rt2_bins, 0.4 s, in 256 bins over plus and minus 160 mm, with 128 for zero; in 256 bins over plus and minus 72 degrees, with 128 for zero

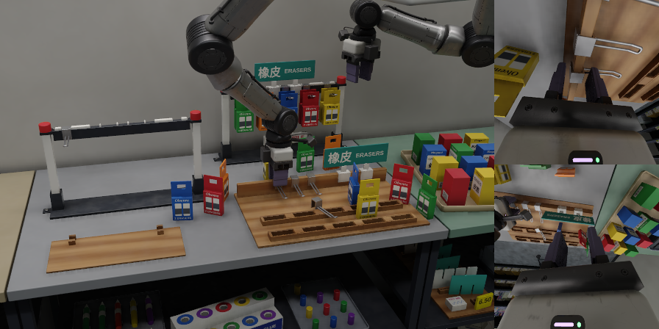R 321 -90 1157, 0 1 -100, 7 -100 -1, 36. L 311 170 904, 0 0 -100, -97 25 0, 35. Base. Camera -835 868 1583, 80 -42 -43, -46 -89 0

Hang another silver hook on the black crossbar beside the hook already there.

0 128 128 128 128 128 128 157 128 128 124 128 128 128 216 128 128 128
